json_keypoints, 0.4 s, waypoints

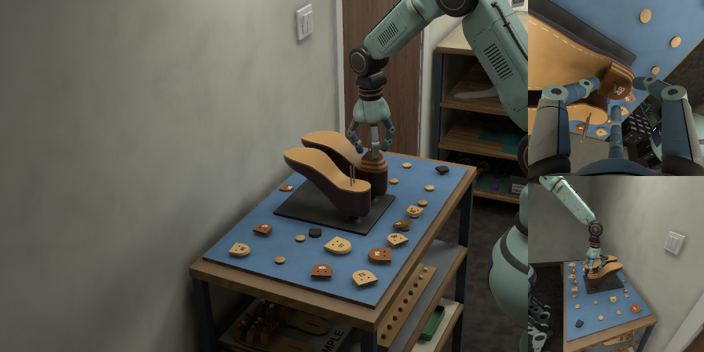R 458 -173 172, -4 0 -100, -100 -1 4, 54, tips 0 -35 147, 30 18 147, -30 17 147. Base. Camera -193 1382 1001, 48 -75 -47, -86 -50 -7
{"arm": {"points": [462.7, -172.9, 292.3, 494.9, -173.2, 170.9, 421.0, -173.6, 173.8], "thumb": [0.0, -35.1, 146.6], "index": [30.0, 17.9, 146.7], "middle": [-30.1, 17.4, 146.8]}, "base": [0.0, 0.0, 0.000]}

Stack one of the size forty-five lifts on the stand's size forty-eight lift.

{"arm": {"points": [497.5, -110.6, 346.0, 532.0, -94.8, 224.9, 455.3, -125.9, 227.3], "thumb": [0.0, -39.4, 146.6], "index": [34.5, 19.7, 146.7], "middle": [-34.5, 20.0, 146.8]}, "base": [-0.1, 0.1, 0.000]}
